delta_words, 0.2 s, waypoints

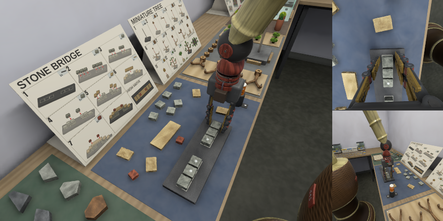R 155 508 460, -1 100 1, 86 1 -51, 42. Base. Camera 545, -3 70 72, 100 4 0

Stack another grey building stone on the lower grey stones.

R up 1 tipaway 0 open 2 B500500500
